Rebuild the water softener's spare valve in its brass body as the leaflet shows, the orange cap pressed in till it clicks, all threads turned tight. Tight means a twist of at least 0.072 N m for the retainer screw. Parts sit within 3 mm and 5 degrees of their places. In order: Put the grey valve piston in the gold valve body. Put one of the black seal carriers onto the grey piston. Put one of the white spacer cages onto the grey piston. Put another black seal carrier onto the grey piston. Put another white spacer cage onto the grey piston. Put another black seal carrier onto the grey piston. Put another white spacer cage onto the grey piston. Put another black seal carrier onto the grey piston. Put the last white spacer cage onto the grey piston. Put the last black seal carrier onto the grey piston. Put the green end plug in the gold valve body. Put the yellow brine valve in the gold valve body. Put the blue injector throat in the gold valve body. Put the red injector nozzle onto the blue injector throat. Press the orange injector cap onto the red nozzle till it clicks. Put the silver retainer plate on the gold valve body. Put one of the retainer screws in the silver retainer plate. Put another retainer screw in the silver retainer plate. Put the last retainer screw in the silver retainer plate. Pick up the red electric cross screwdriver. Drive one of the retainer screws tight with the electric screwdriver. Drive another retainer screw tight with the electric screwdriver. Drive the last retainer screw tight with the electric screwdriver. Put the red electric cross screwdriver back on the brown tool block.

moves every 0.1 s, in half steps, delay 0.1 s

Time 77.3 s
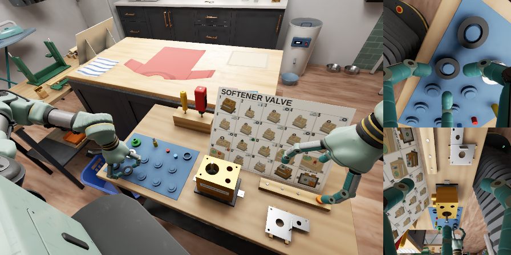C546 R564602306474596510422486439110t500437647i555531647m445531647e584547229 L422654346500600499440501580051t500534634i529483635m471483635e355573348

hold
hold
L502498496
hold
L504498496
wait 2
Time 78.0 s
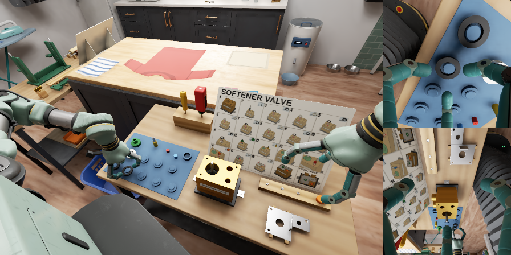C546 R564602306474596511422486439110t500437647i555531647m445531647e584547229 L422654346500600499440500580051t500534634i529483635m471483635e355573348

hold
L496512498
L492526496
L492538496
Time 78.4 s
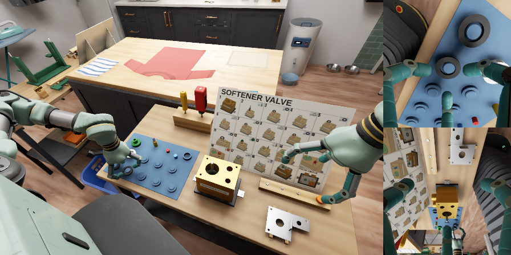C546 R564602306474596511422486439110t500437647i555531647m445531647e584547229 L422655346500600499440500580051t500534634i529483635m471483635e355574348

L496538496
L500526498
hold
L500502498502500500500
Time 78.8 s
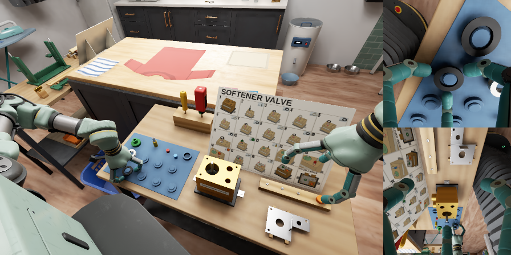C546 R564602306474596511422486439110t500437647i555531647m445531647e584547229 L421661346500600499440500580051t500534634i529483635m471483635e356576348

hold
hold
hold
Lt500496498i497502498m503502498
Lt500488498i490506498m510506498
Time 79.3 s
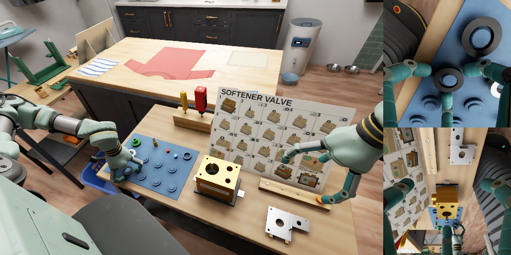C546 R564602306474596511422486439110t500437647i555531647m445531647e584547229 L421661346500600500440500580051t500534634i529483635m471483635e356577348

hold
Lt500495500i495503499m506503499
Lt500506500i499501499m502502498
Lt500503499i496502497m505504496
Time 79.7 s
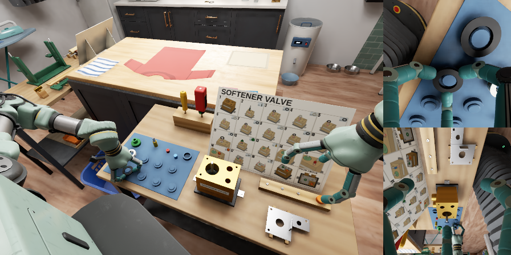C546 R564602306474596511422486439110t500437647i555531647m445531647e584547229 L421661346500600500440500580038t500527634i522487634m476486634e356576348

Lt500499498i493504496m508505495
Lt500495498
L500494498
L502476498
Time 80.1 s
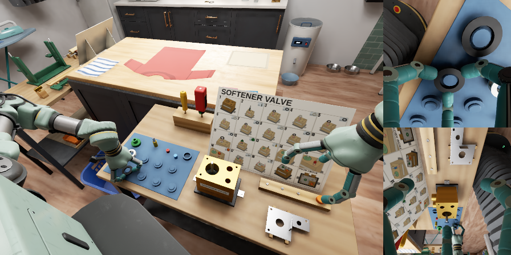C546 R564602306474596511422486439110t500437647i555531647m445531647e584547229 L421661346500600500440500580038t500530633i522489632m477488632e356577348

L508456496
L526438493
L549432489
L581434483
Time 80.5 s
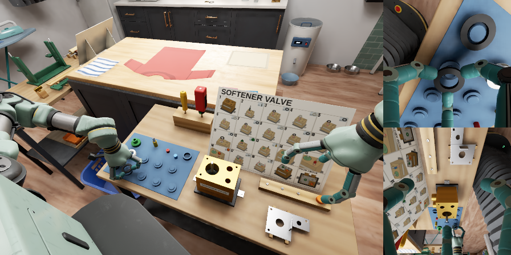C546 R564602306474596511422486439110t500437647i555531647m445531647e584547229 L423656345500600500440500580037t500530633i522489632m477488632e356575348

L604440476
L620444473e629542563
L624444473m506504497
L624442473
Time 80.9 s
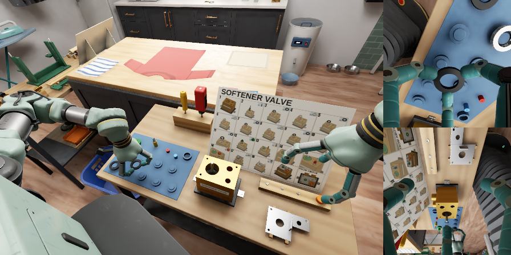C546 R564602306474596511422486439110t500437647i555531647m445531647e584547229 L438646342500600500440500580037t500530633i522489632m477488632e369581356

L622442473
L622442471
L622442471
L624444471
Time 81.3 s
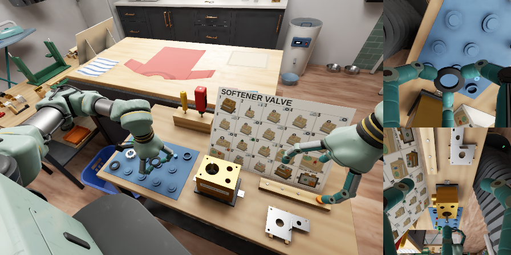C546 R564602306474596510422486439110t500437647i555531647m445531647e584547229 L459636338500600500440500580037t500530633i522489632m477488632e394583365

L624444473
L624446473
L622448473
L616452475500500498500
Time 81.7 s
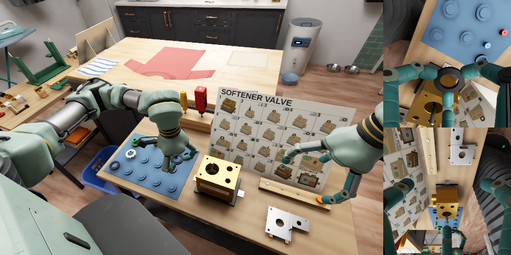C546 R564602306474596511422486439110t500437647i555531647m445531647e584547229 L480627334499600500440499580037t500530633i522489632m477488632e420580367

L606458476
L583468481t500496498i494504498m506505498
L561480485
L543496488
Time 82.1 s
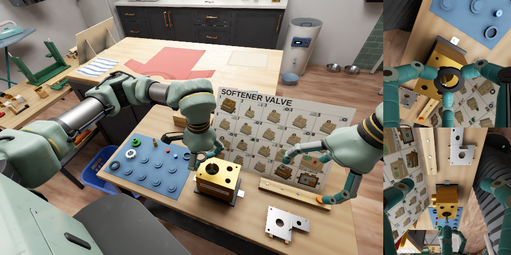C546 R564602306474596511422486439110t500437647i555531647m445531647e584547229 L499620330500600500440500580037t500530633i522489632m477488632e439575364

L535510492
L524530493
L514546497
L504556498
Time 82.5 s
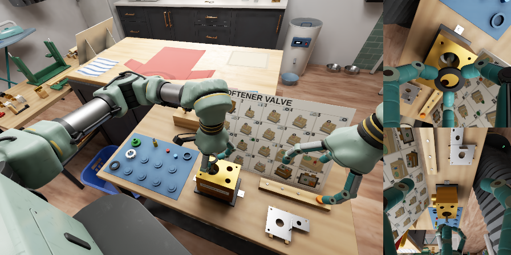C546 R564602306474596511422486439110t500437647i555531647m445531647e584547229 L506621329500600500440500580037t500530633i522490633m477489633e446576362

L498558500
L498556500
L496548500
L498532498
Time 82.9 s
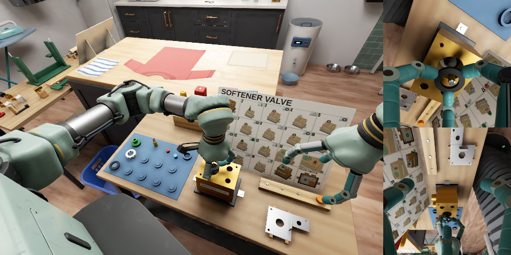C546 R564602306474596511422486439110t500437647i555531647m445531647e584547229 L507631329500600500440500580037t500530633i522490633m477489633e445582361

hold
L498502500
hold
hold
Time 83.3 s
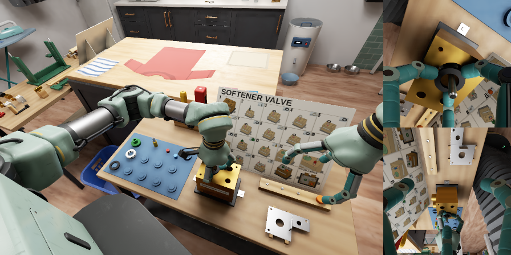C546 R564602306474596511422486439110t500437647i555531647m445531647e584547229 L507635329500600500440500580037t500530633i522490633m477489633e445585360

hold
Lt500495497i495503497m505504497
L496500500
L494500502
L492500502
hold
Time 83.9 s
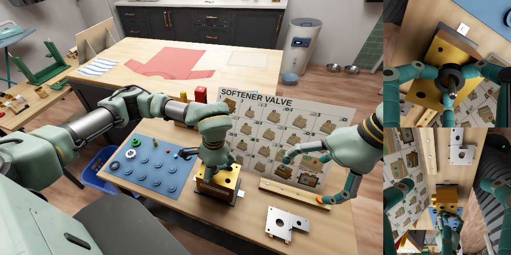C546 R564602306474596511422486439110t500437647i555531647m445531647e584547229 L507636329500600500440500580037t500530632i522490632m477489633e445585360

hold
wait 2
Lt500498499i498502499m503502499
Lt500500501i499500500m501500500
Lt500501501i501499500m499499500
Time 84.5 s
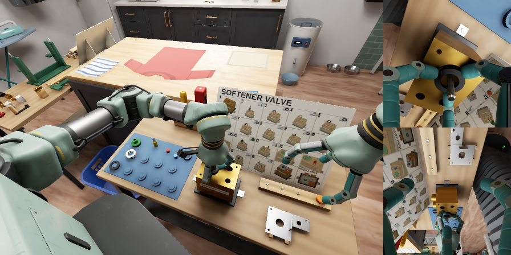C546 R564602306474596511422486439110t500437647i555531647m445531647e584547229 L506636329500600500440500580038t500530632i522490632m476489633e444585360

Lt500502504i502498500m497498500
Lt500503505i503498500m496498500
L498494500t500504506i503499500
L498478500t500508506
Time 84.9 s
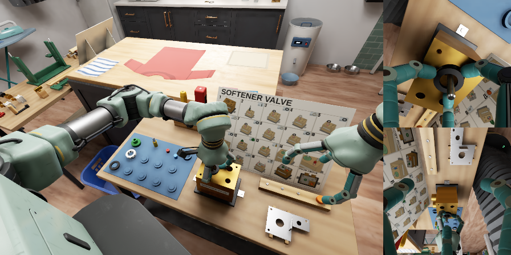C546 R564602306474596511422486439110t500437647i555531647m445531647e584547229 L506635329500600500440500580042t500531635i524488633m473487633e444585360

L496456500t500507504
L492432502t500507502
L486418503t500498497i504497502m498498502
L478432507t500496495i504496502m498497502
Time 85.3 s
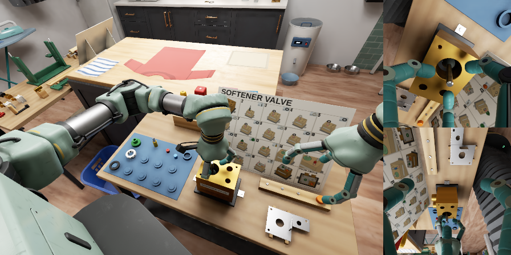C546 R564602306474596511422486439110t500437647i555531647m445531647e584547229 L506628329500600500440500580049t500538639i526487633m472487633e445581361

L467456512t500496496
L453482519
L434500528
L412516537m500499500
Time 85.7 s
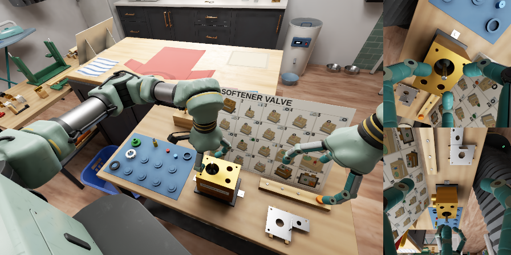C546 R564602306474596511422486439110t500437647i555531647m445531647e584547229 L501621332500600500440500580051t500534635i529484635m470484635e441575364

L393528544
L381540549i500499500
L377546551
L375550551
